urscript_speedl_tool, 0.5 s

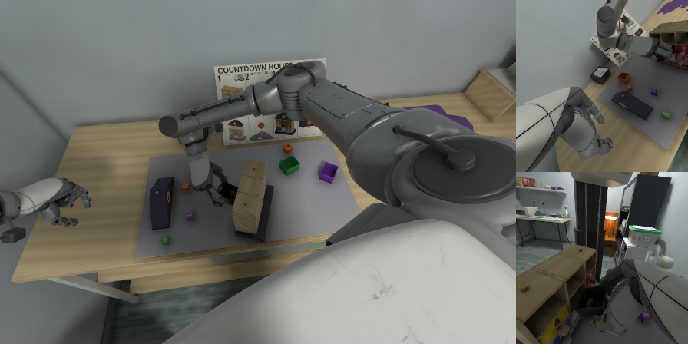R -101 647 371, 48 87 -9, -11 -4 -99, 44, tips 14 20 134, 26 80 135, 7 81 135, -11 46 61. L -441 546 255, 0 100 0, -25 0 -97, 17, tips 15 -27 134, 16 -74 135, 7 -47 80, -11 -44 71. Base. Head -33 55. Camera 758, 0 82 57, 100 0 0

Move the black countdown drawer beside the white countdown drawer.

speedl(in_tool([0.009, 0.007, 0.018, -0.01, -0.09, 0.02]), a=5) # right
rq_move(183) # right
set_thumb([0.000, 0.000, 0.000]) # right
set_index([0.000, 0.000, 0.000]) # right
set_middle([0.000, 0.000, 0.000]) # right
set_ring([0.000, 0.000, 0.000]) # right
speedl(in_tool([-0.001, 0.001, 0.000, 0.00, 0.00, 0.00]), a=5) # left
rq_move(215) # left
set_thumb([0.000, 0.000, 0.000]) # left
set_index([0.000, 0.000, 0.000]) # left
set_middle([0.000, 0.000, 0.000]) # left
set_ring([0.000, 0.000, 0.000]) # left
set_base([0.000, 0.000, 0.000])
set_head([0.00, 0.00])
